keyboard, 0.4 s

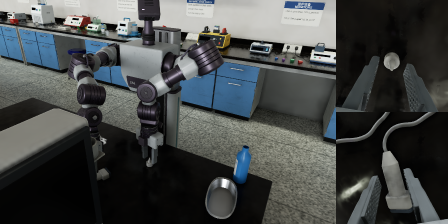R -270 627 691, 0 95 -33, -62 26 74, 40. L -59 626 795, 0 100 0, 75 0 -67, 43. Camera 653, 1 45 89, 100 -3 0

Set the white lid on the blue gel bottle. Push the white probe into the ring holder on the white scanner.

R> f13 s4 x1 L> f18 x1
